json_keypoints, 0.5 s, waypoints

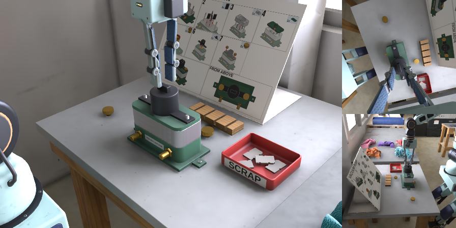R 411 4 184, -1 1 -100, 100 -2 -1, 28. Camera -55 -538 513, 57 64 -51, 73 -68 -5
{"arm": {"points": [411.8, 3.2, 304.1, 386.7, 4.4, 184.4, 434.8, 3.5, 183.9]}}

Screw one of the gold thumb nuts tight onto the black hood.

{"arm": {"points": [468.1, -21.8, 300.6, 444.7, 1.6, 180.9, 489.7, -43.9, 180.3]}}
